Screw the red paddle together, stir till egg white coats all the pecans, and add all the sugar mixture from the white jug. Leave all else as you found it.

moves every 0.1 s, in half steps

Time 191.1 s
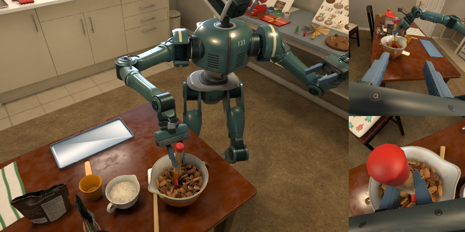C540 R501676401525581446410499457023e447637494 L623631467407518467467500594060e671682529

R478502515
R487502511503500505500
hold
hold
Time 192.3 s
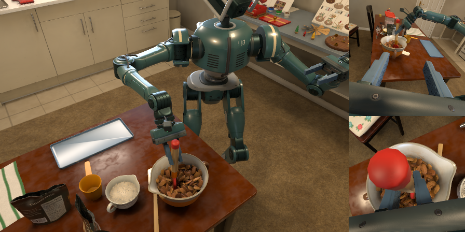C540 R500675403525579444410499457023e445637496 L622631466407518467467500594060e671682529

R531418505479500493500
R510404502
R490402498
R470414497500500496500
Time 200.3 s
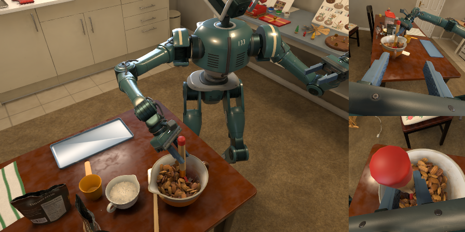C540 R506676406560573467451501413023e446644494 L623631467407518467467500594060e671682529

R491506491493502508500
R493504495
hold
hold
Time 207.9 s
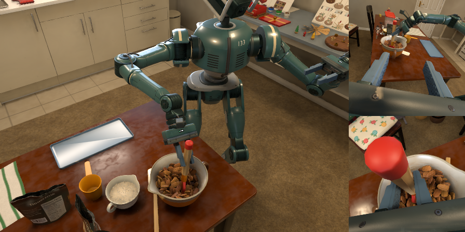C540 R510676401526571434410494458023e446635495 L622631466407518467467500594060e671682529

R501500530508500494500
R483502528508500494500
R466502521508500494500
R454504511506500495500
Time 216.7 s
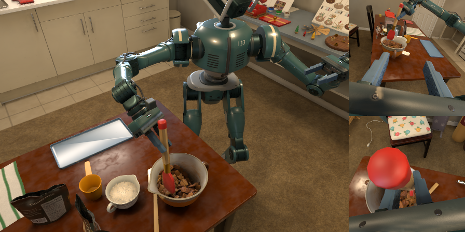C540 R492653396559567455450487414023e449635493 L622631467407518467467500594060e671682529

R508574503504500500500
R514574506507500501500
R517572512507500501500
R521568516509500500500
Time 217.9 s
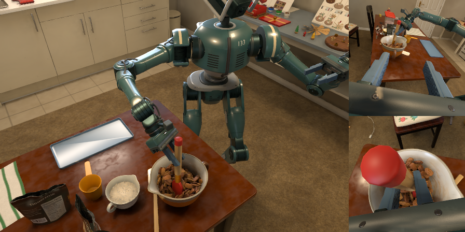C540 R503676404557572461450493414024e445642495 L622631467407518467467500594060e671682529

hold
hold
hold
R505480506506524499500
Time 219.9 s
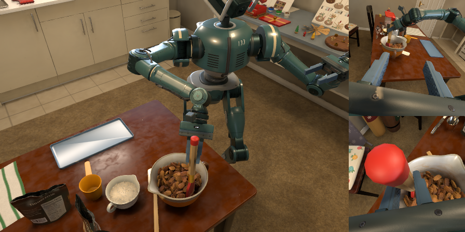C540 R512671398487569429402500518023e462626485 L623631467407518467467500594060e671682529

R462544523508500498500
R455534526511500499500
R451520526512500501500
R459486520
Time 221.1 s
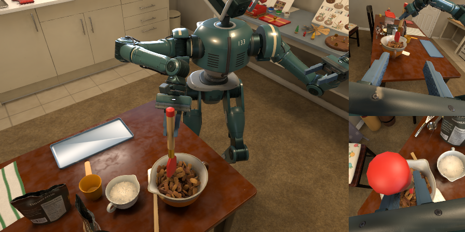C540 R493648408490575435402502518023e448619498 L623631467407518467467500594060e671682529

R451518528505500497500
R474548515
R495568503
R509578496
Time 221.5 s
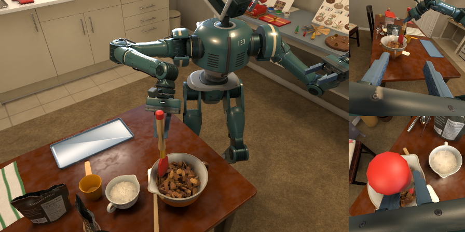C540 R486656412491577437402502518023e442623502 L622631467407518467467500594060e671682529

R517576494498500501500e504518489
R522572489
R525564488499500503500
R530556483499500503500
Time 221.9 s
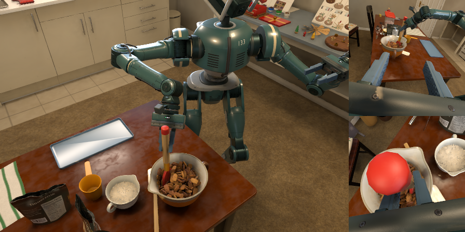C540 R491671410490576435402502518023e444627499 L622631467407518467467500594060e671682529

R537546480496500502500
R542530477498500501500
R543520474497498499500
R534512474497488499500
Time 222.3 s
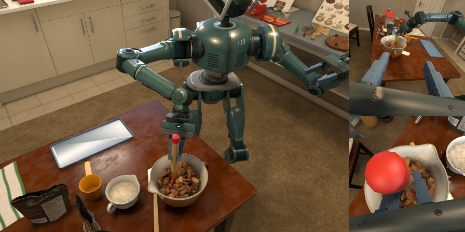C540 R498676405487574434402499518023e450629492 L622631467407518467467500594060e671682529

R524506475495476498500
R503506483495472494500
R486504494496472493500
R479504503501470493500e464508531
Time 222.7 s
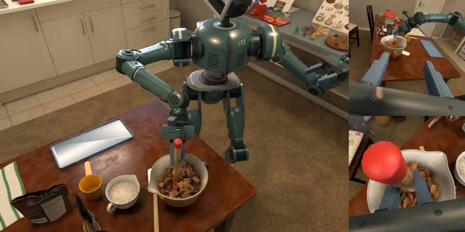C540 R499677402499572430400498500023e448630494 L623631467407518467467500594060e671682529

R483504511503470496500e467504532
R492504515504472498500e473504527
R503504521504472500500
R521504521507472501500
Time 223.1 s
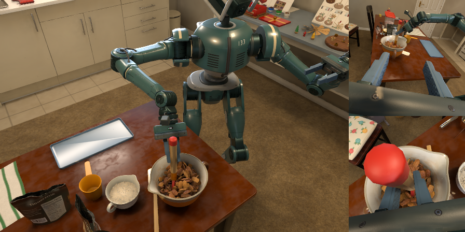C540 R497677405514572433402500479023e442631500 L623631467407518467467500594060e671682529

R536502518507472501500
R550502511505472502500
R557502503504474498500
R555502493502482495500
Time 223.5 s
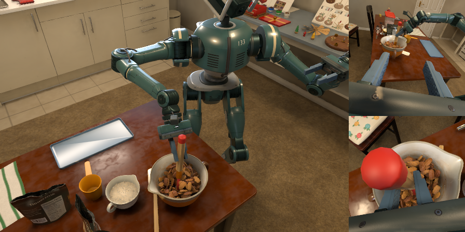C540 R505677407522575437408495461024e444631498 L622631467407518467467500594060e671682529

R545502483499492494500
R522500476496496493500
R498498474
R475498476497500490500
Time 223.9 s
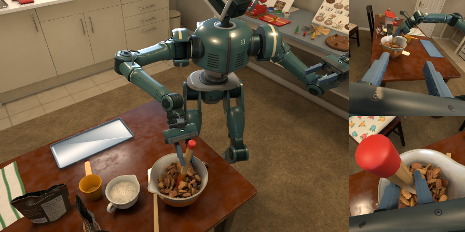C540 R509677402525573437410494458025e447632495 L622631467407518467467500594060e671682529

R457496481e485506514
R445496491498500492500e476504523
R441496502
R447498515504500498500
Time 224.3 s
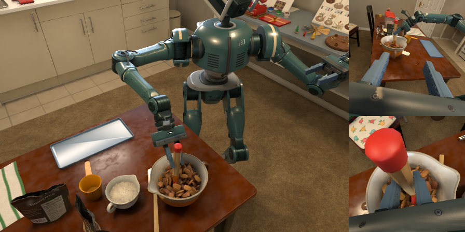C540 R499677400529571436410499457023e442633499 L623631467407518467467500594060e671682529

R459498525505500502500
R481498529505500506500
R504498531505500506500
R531498527507502505500
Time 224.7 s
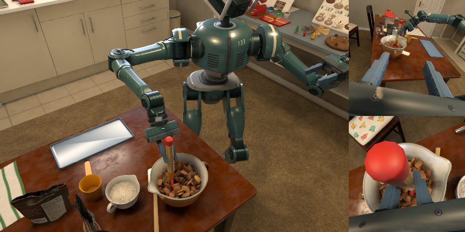C540 R495676406529573438410500457023e438634503 L622631467407518467467500594060e671682529

R551500522507500505500
R563500510
R568500498502498499500
R557500485500500496500
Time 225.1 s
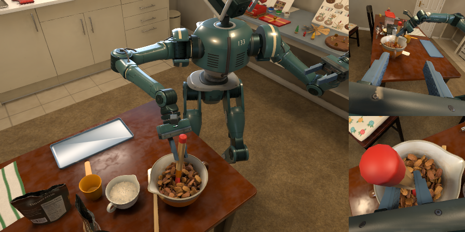C540 R505676407524575439409494458025e443631498 L622631467407518467467500594060e671682529

R540500478498498492500
R515500475497498490500
R492500475496498491500
R475500481e491502509
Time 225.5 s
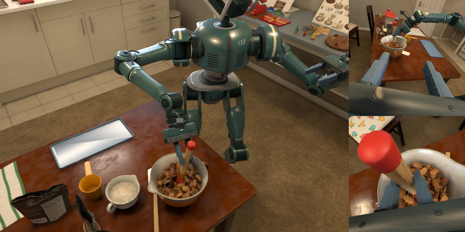C540 R508677402525573436410494458024e447632495 L622631467407518467467500594060e671682529

R463498487498500492500
R455498495
R455500504501500497500
R464500513503500501500
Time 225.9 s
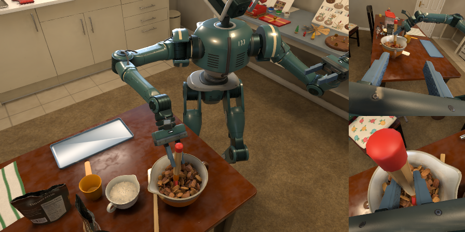C540 R500676401529571436409499458023e443633499 L623631467407518467467500594060e671682529

R475502517504500503500
R486502511
hold
R496502502
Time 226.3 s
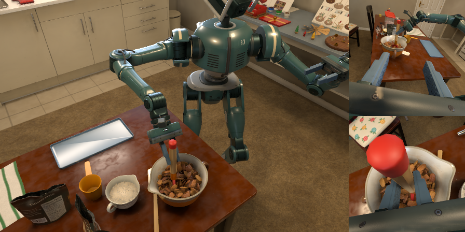C540 R497676403530572437409500458023e440634501 L623631467407518467467500594060e671682529

hold
hold
hold
hold
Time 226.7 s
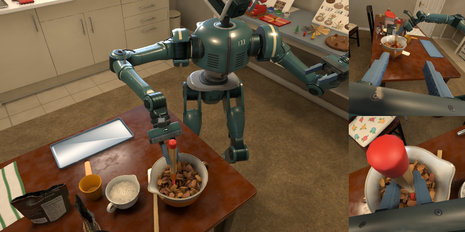C540 R497676403530572437409500458023e440633501 L623631467407518467467500594060e671682529

R510504502497512508500
R521506503493526512500
R534504506490538516500
R540502505487544515500
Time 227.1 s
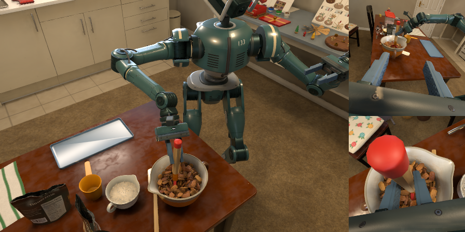C540 R501677404513570430404491474023e444631498 L622631467407518467467500594060e671682529

R546502504483546515500
R547502506480544514500
R549506509479534517500
R551510513480522523500e579494452
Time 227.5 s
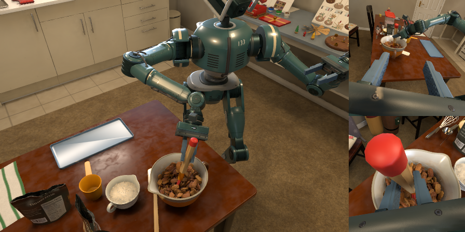C540 R510678406480559422403476507023e458630487 L622631467407518467467500594060e671682529

R552514515482508531500
R550520516484498535500
R544528517486492536500
R537530513491490536500
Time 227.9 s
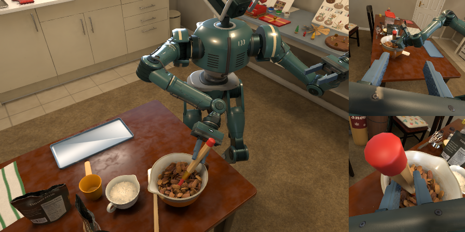C540 R519682409464541416413452513023e474630479 L622631467407518467467500594060e671682529

R529526510494490529500
R521520506494492521500
R511514504496496511500
hold
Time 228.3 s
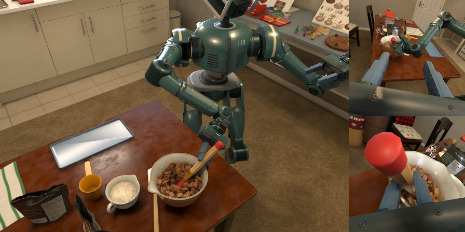C540 R524686411462531413422438512023e482633477 L622631467407518467467500594060e671682529

hold
hold
R499500498501498497527
hold
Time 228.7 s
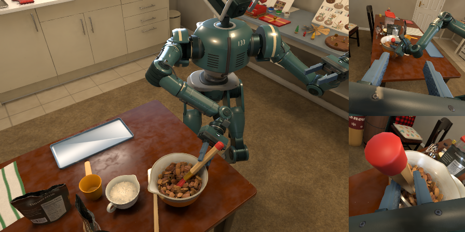C540 R524686411462531413422438512027e481633477 L623631467407518467467500594060e671682529

R500500500
hold
hold
hold
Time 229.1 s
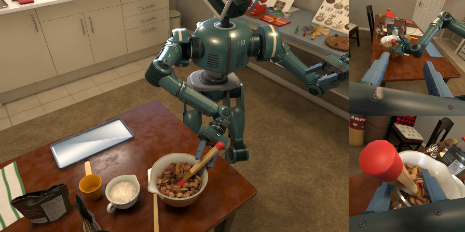C540 R524686411463532413422439511050e481633477 L623631467407518467467500594060e671682529

hold
R507494514
R516486537
R522478558500502500500
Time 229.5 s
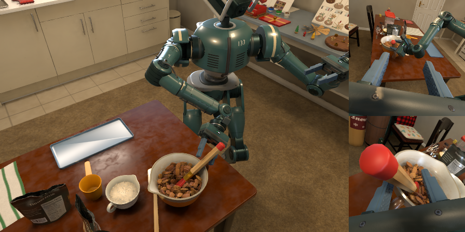C540 R525685415463532413422439511050e481632477 L622631467407518467467500594060e671682529

R520474568503504496478e505480502
R486472554506508486500e472476511
R442476531514516473500
R408480512520524464500
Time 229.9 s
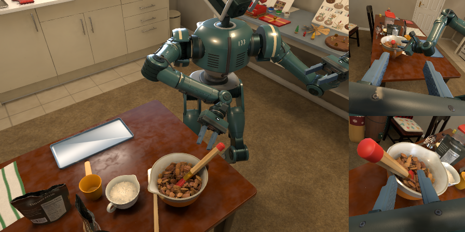C540 R522680426461540417417446513031e475628479 L623631467407517467467500594060e671682529

R394480505523526460500
R390480502522526458500
R391482500522528458500
R392488497525528459500e415504568
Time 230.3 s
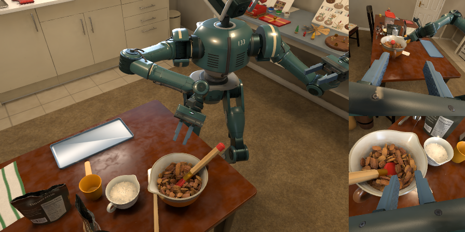C540 R499675426463565434407471524028e451628492 L622631467407517467467500594060e671682529

R394494492523526460500e430506565
R395500486522526458500e445514556
R398508483522526458500e459518544
R400516478523526460500e473516531
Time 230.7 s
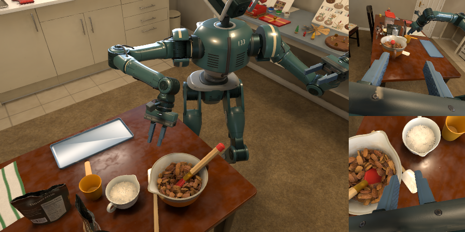C540 R476675424476585453408495539028e438630505 L622631467407518467467500594060e671682529

R401522470521526461500
R402526468521526461500
R403528465521526461500
R414528469518522464500
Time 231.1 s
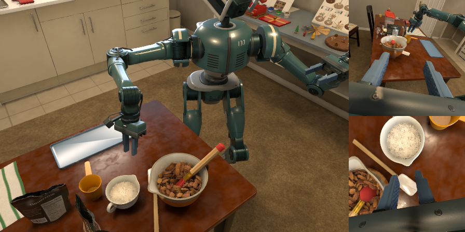C540 R454681417497596472418514556028e437634505 L622631467407518467467500594060e671682529

R429526472516520470500
R437524475515518475500
R450538480511514481500
R464554486507510488500
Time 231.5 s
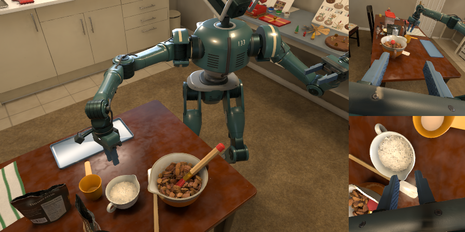C540 R441687411514597482430522568028e445638495 L623631467407518467467500594060e671682529

R479558493504506494500
R490550498
R496532500
hold
